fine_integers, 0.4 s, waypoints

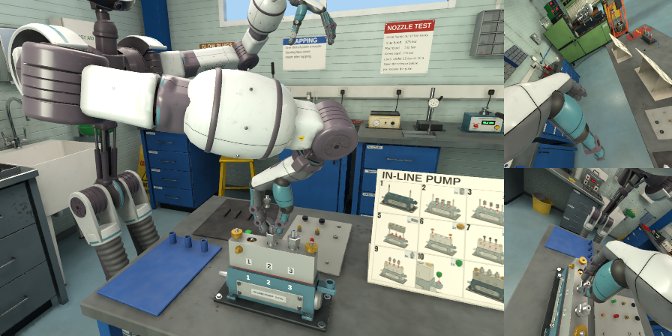R 687 -251 207, 0 0 -100, -95 32 0, 9, tips 21 43 153, 33 73 155, 9 71 153. L 637 371 631, -1 0 -100, -96 -27 1, 119, tips 21 14 152, 30 -130 154, 6 -130 154. Base. Camera 873 -817 540, -36 88 -32, 93 37 -3
68716,-25076,20728,-18344,25484,28,863,2117,4299,15332,3347,7261,15494,894,7144,15345,63712,37095,63086,25031,-18920,-94,11900,2148,1364,15190,2991,-12959,15360,582,-13010,15449,0,0,0

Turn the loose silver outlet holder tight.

68655,-25153,19998,-9059,30082,-51,872,2118,4388,15321,3345,7292,15447,890,7306,15543,63743,37056,63058,25029,-18919,-100,11900,2148,1365,15190,2991,-12958,15360,582,-13010,15449,12,-4,-2
